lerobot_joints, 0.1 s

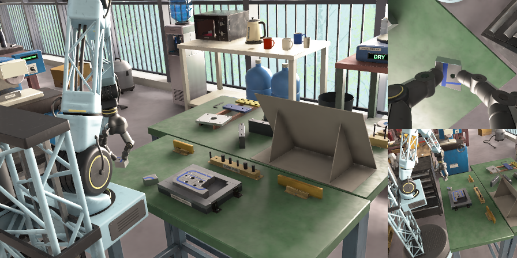R joints -12 21 27 131 -18 32 -64, 443 280 90, 1 0 -100, -46 89 0, 21, tips 0 -26 177, 30 107 169, 0 17 179, -30 107 170. Torso joints 492. Camera -524 -843 767, 74 56 -38, 57 -82 -9
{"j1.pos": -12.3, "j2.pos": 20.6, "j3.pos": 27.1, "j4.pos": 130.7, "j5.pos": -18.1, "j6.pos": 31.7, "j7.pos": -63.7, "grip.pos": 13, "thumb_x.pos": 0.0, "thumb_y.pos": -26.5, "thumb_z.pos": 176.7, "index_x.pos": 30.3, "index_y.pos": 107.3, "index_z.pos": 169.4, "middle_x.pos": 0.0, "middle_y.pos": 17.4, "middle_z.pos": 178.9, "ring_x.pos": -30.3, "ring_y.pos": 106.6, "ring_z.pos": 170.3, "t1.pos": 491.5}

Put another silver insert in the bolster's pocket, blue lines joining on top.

{"j1.pos": -4.8, "j2.pos": 15.5, "j3.pos": 28.4, "j4.pos": 133.3, "j5.pos": -13.2, "j6.pos": 33.8, "j7.pos": -69.8, "grip.pos": 4, "thumb_x.pos": 0.0, "thumb_y.pos": 0.1, "thumb_z.pos": 165.7, "index_x.pos": 30.3, "index_y.pos": 99.3, "index_z.pos": 174.5, "middle_x.pos": 0.0, "middle_y.pos": -18.8, "middle_z.pos": 158.9, "ring_x.pos": -30.3, "ring_y.pos": 98.5, "ring_z.pos": 174.9, "t1.pos": 491.6}
